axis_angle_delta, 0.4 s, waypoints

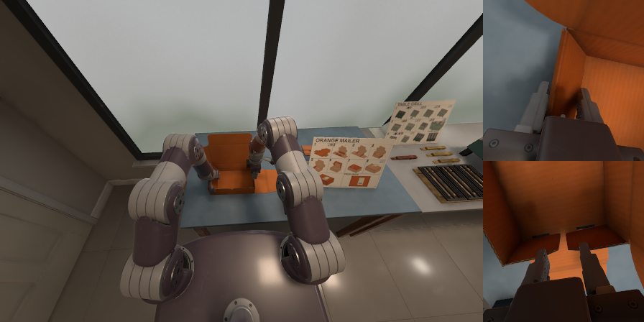R 503 -125 87, 0 0 -100, 100 -7 0, 43. L 527 114 46, 43 -2 -90, -3 -100 1, 40. Base. Camera 13 -6 859, 60 -6 -80, -9 -100 0

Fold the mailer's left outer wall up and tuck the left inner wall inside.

right position: -0.2 -0.1 -1.0; rotation: -0.54 0.75 -0.38 0.6; gripper: 4.4
left position: 0.2 1.1 -1.7; rotation: 1.00 -0.07 -0.03 5.2; gripper: 1.5
base: 0.0 0.0 0.0
